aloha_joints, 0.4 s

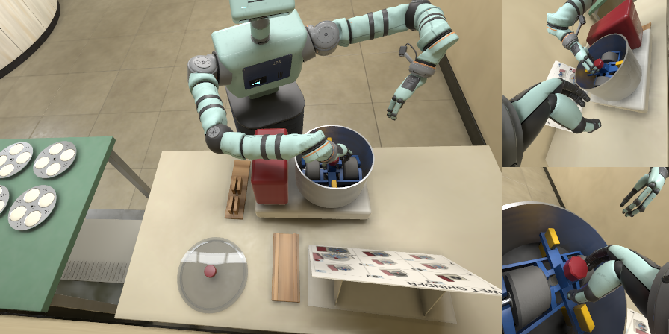R joints 98 26 -57 68 130 -87 -14, 546 90 206, -1 0 -100, -17 99 0, 51, tips 13 7 104, 18 72 105, 4 70 105. L joints 68 96 -31 107 143 -85 0, 489 305 302, 4 3 -100, -53 85 0, 37, tips 13 -14 104, 18 -64 105, 3 -64 106. Torso joints 160. Base. Camera 959 -199 985, -53 3 -84, 27 95 -13
[1.183, 1.674, -0.533, 1.873, 2.490, -1.480, -0.005, 0.46, 0.013, -0.014, 0.104, 0.018, -0.064, 0.105, 0.003, -0.064, 0.106, 1.705, 0.445, -1.002, 1.183, 2.262, -1.525, -0.250, 0.64, 0.013, 0.007, 0.104, 0.018, 0.072, 0.105, 0.004, 0.070, 0.105, 0.160, 0.000, 0.000, 0.000]

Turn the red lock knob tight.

[1.180, 1.676, -0.532, 1.871, 2.492, -1.478, -0.010, 0.46, 0.013, -0.014, 0.104, 0.018, -0.064, 0.105, 0.003, -0.063, 0.105, 1.695, 0.468, -1.011, 1.272, 2.233, -1.493, -0.197, 0.65, 0.013, 0.007, 0.104, 0.017, 0.072, 0.105, 0.004, 0.071, 0.105, 0.161, 0.000, 0.000, 0.001]
